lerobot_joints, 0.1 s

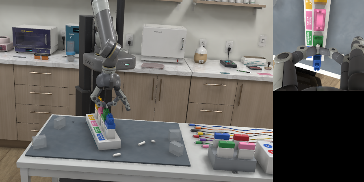R joints 43 37 23 103 -35 59 -103, 528 -222 170, -11 3 -99, 23 97 1, 4, tips 0 -17 158, 30 103 173, 0 11 160, -30 99 175. Torso joints 892. Base. Camera 1775 -869 697, -80 52 -30, 53 85 6
{"j1.pos": 42.7, "j2.pos": 37.4, "j3.pos": 22.8, "j4.pos": 102.6, "j5.pos": -34.6, "j6.pos": 58.7, "j7.pos": -103.0, "grip.pos": 3, "thumb_x.pos": 0.0, "thumb_y.pos": -16.5, "thumb_z.pos": 157.9, "index_x.pos": 30.3, "index_y.pos": 102.9, "index_z.pos": 173.5, "middle_x.pos": 0.0, "middle_y.pos": 11.1, "middle_z.pos": 159.8, "ring_x.pos": -30.3, "ring_y.pos": 98.6, "ring_z.pos": 175.1, "t1.pos": 891.6, "forward.pos": 0.0, "left.pos": 0.0, "turn_left.pos": 0.0}

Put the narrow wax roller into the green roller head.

{"j1.pos": 42.7, "j2.pos": 37.0, "j3.pos": 23.0, "j4.pos": 103.1, "j5.pos": -34.7, "j6.pos": 58.0, "j7.pos": -103.2, "grip.pos": 0, "thumb_x.pos": 0.0, "thumb_y.pos": -13.1, "thumb_z.pos": 156.2, "index_x.pos": 30.3, "index_y.pos": 107.8, "index_z.pos": 170.1, "middle_x.pos": 0.0, "middle_y.pos": 5.9, "middle_z.pos": 157.3, "ring_x.pos": -30.3, "ring_y.pos": 98.2, "ring_z.pos": 175.3, "t1.pos": 891.6, "forward.pos": 0.2, "left.pos": 0.0, "turn_left.pos": 0.0}
